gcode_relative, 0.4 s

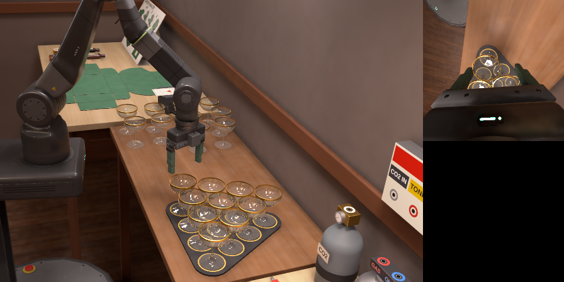R 479 -173 152, 0 0 -100, 83 56 0, 96. Base. Camera 288 -1490 908, 18 87 -45, 98 -17 6

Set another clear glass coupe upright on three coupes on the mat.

G91 G1 X23.2 Y86.8 Z15.2 A-0.3 B-0.1 C3.3 S96.0
